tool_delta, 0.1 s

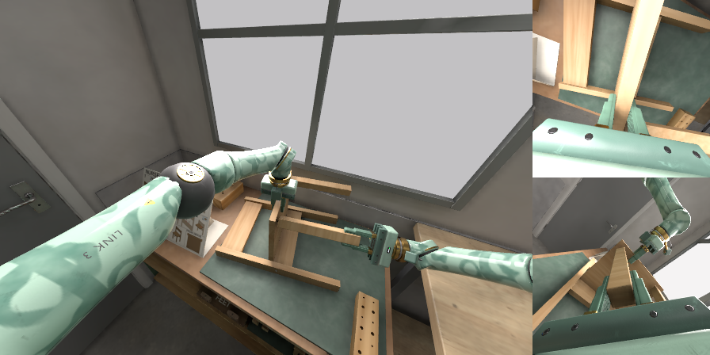R 250 473 333, -96 0 29, 13 -88 45, 32. L 43 465 451, 0 100 2, 96 0 -29, 20. Base. Head 3 36. Camera 736, 0 59 81, 100 0 0

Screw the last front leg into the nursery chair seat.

R500500500499500446490 L501500501500500500480 B500500500
